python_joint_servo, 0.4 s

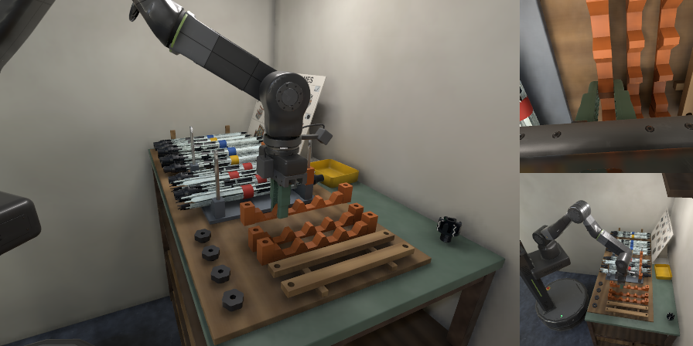R joints 58 62 58 0 60 -14, 346 -583 59, -1 0 -100, -70 -72 0, 17. Torso joints 443. Base. Camera -151 -734 343, 87 34 -37, 37 -93 1
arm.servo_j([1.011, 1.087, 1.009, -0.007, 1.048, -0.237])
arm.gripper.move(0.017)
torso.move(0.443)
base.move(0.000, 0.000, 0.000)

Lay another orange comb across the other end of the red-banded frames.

arm.servo_j([1.008, 0.939, 0.979, 0.002, 1.222, -0.281])
arm.gripper.move(0.000)
